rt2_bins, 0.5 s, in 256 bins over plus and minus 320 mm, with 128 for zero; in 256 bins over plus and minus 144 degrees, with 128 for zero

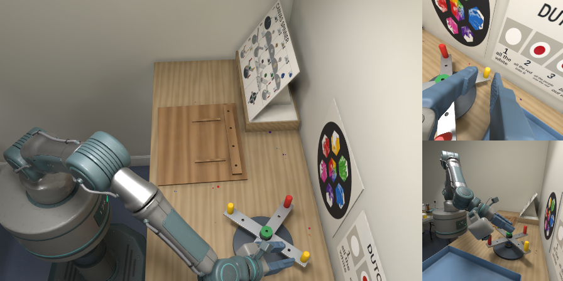R 758 -281 205, 77 34 -54, 40 -92 0, 30. Base. Camera 547 -657 1260, 0 60 -80, 100 0 0

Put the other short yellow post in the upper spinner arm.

0 112 121 148 128 128 128 169 128 128 128
